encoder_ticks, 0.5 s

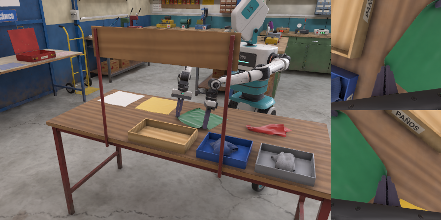R joints 92 7 -112 44 99 -65 -9, 677 -114 826, 24 0 -97, 69 -70 17, 2. L joints 89 8 -103 43 91 -69 -8, 678 114 827, 24 0 -97, -68 -71 -17, 2. Torso joints 313. Base. Camera 1794 982 1523, -62 -68 -39, -74 68 0
3094,2132,775,2544,3175,1308,1949,2,3059,2137,872,2532,3085,1267,1953,2,313,0,0,2048

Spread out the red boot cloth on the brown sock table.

3075,2103,781,2478,3179,1302,1914,4,3047,2120,875,2493,3083,1274,1934,0,313,0,0,2048
